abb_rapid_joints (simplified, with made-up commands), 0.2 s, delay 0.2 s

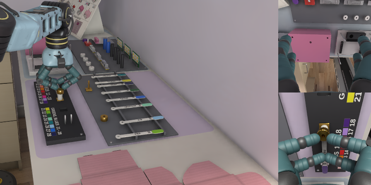R joints 52 60 -72 125 66 -88 -117, 368 -204 815, 0 0 -100, -100 2 0, 9, tips 19 -14 109, 19 11 108, -19 6 107, -19 -6 107. L joints 106 51 -95 94 -80 97 -47, 498 247 1023, 0 0 -100, 0 -100 0, 112, tips 19 66 131, 19 -66 131, -19 -66 131, -19 66 131. Torso joints 663. Base. Camera 243 -1046 1216, 38 82 -43, 92 -38 8
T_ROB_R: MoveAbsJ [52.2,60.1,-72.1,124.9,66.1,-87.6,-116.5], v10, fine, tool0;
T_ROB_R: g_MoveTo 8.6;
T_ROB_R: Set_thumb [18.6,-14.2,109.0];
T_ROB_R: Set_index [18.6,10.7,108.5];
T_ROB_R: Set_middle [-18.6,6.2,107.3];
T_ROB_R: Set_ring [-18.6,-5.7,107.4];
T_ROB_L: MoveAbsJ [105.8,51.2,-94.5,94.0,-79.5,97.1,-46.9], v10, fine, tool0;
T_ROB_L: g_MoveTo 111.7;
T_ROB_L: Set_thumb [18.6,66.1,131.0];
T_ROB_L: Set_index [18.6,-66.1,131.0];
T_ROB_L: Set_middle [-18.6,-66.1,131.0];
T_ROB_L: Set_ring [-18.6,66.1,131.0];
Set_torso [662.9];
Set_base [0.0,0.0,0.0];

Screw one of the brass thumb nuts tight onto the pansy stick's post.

T_ROB_R: MoveAbsJ [47.9,59.1,-66.1,120.9,65.5,-89.3,-55.3], v150, fine, tool0;
T_ROB_R: g_MoveTo 0.0;
T_ROB_R: Set_thumb [18.6,-10.5,106.5];
T_ROB_R: Set_index [18.6,4.5,105.0];
T_ROB_R: Set_middle [-18.6,2.7,105.0];
T_ROB_R: Set_ring [-18.6,-2.2,105.2];
Set_base [0.0,-0.1,0.0];
